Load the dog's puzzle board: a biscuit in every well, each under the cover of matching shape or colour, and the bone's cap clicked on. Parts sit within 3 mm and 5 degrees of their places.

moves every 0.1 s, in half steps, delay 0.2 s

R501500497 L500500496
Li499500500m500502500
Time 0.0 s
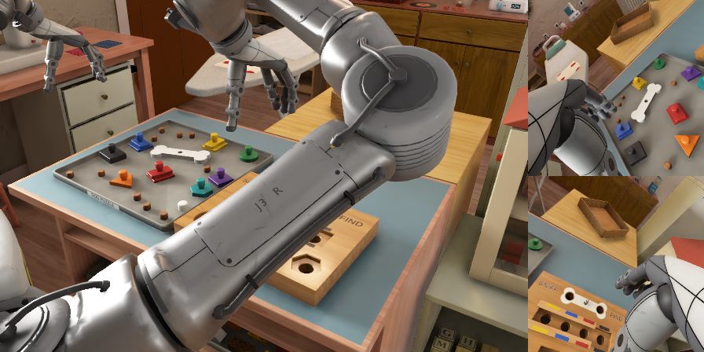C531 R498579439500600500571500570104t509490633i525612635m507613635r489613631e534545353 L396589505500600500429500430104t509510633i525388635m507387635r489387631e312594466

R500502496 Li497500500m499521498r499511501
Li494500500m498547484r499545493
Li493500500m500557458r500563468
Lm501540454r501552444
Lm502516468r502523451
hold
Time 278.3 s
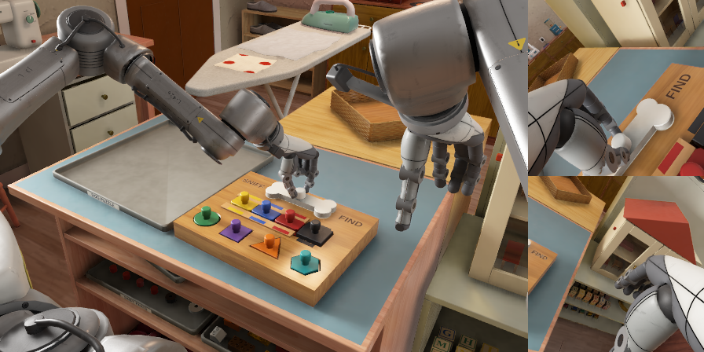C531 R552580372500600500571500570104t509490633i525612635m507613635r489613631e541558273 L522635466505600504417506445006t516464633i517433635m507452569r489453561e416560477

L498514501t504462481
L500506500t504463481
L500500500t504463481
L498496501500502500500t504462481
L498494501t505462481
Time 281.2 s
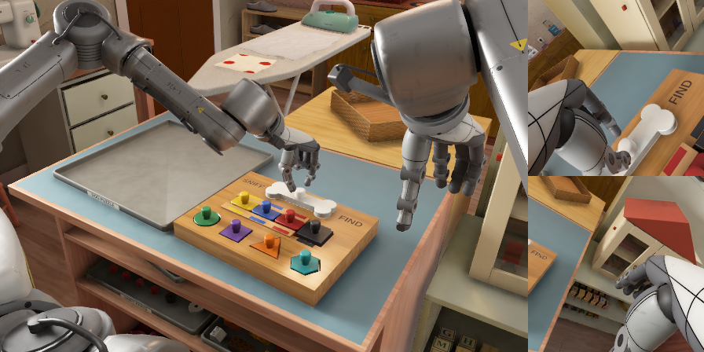C531 R552580372500600500571500570104t509490633i525612635m507613635r489613631e541558272 L522630466504600503416505446013t515469634i517429635m507453571r489455563e415556476

L498436504494524517500t498511500i500489500
L495430508493530520500t498511500i500489500m500500504
L491432512493530520500t498511500i500489500r500500501e507466480
L483442522492530521500
L473456532493530523500
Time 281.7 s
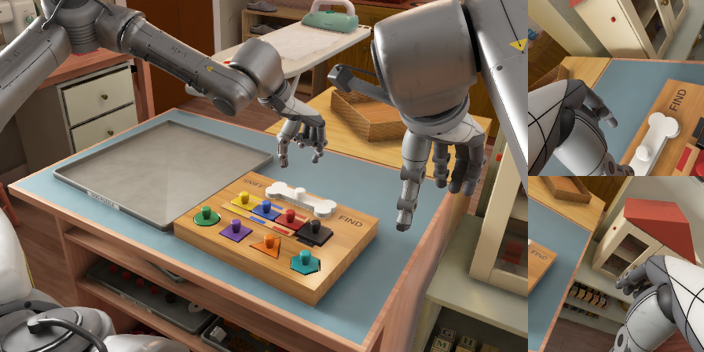C531 R552580372500600500571500570104t509490633i525612635m507613635r489613631e541558272 L521614467493600499409493459038t513486634i516411636m506453579r489457571e414547472

L467476538492532521500
L465492539493530520500
L470502536494524517500
L479502524496518514500
L488502512
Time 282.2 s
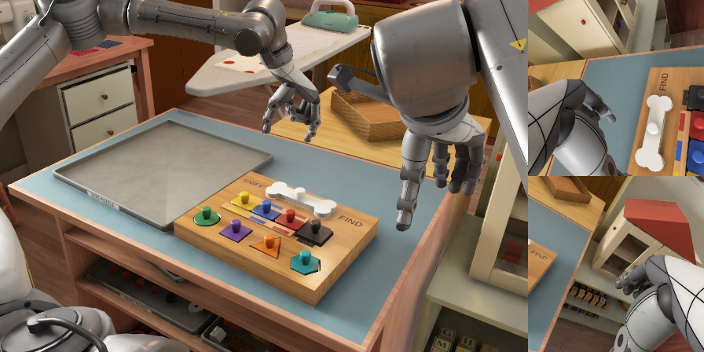C531 R552580372500600500571500570104t509490633i525612635m507613635r489613631e541558272 L514604475473596497405473487050t511494634i516404635m506453580r489457571e414547472

hold
L496500500500500500500
hold
hold
hold
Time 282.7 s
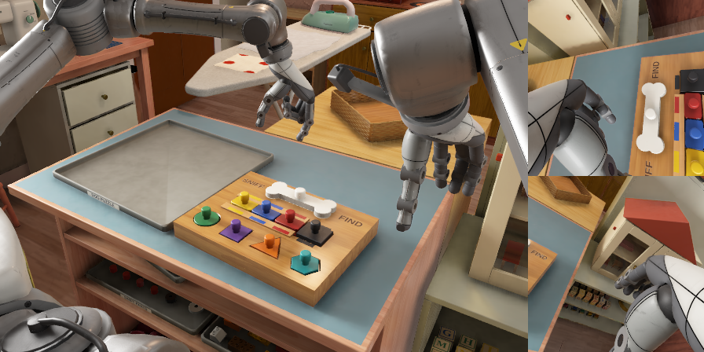C531 R552580372500600500571500570104t509490633i525612635m507613635r489613631e541558272 L511604478467594498406467495050t511494634i516404635m506453580r489457571e416549472

hold
hold
hold
hold
hold
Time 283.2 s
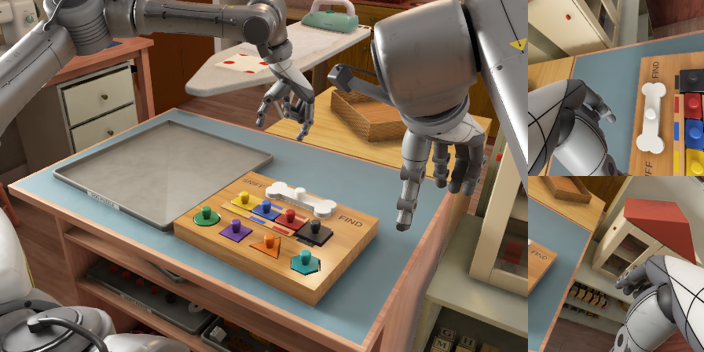C531 R552580372500600500571500570104t509490633i525612635m507613635r489613631e541558272 L511604478467594497406467495050t511494634i516404635m506453580r489457571e416549472

done
